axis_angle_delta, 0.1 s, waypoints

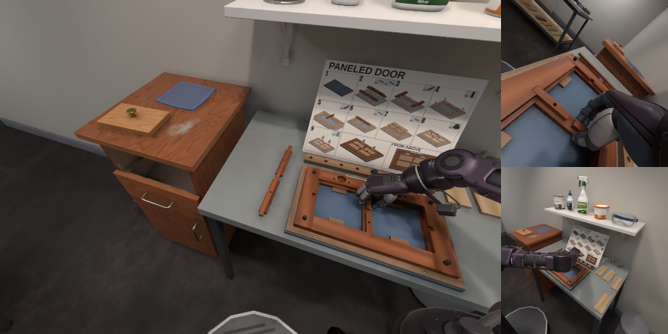R 364 -383 33, 2 1 -100, 51 86 2, 16, tips 12 23 105, 20 51 105, 6 50 105, -8 36 47, -18 35 43. Base. Camera 127 -17 515, 66 -11 -74, -17 -98 0

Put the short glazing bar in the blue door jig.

position: 0.0 0.0 0.2; gripper: 1.6; thumb: 0.0 0.1 0.0; index: 0.0 -0.1 0.0; middle: 0.0 0.2 0.1; ring: 0.0 0.0 0.0; little: 0.0 0.0 0.0
base: 0.0 0.0 0.0
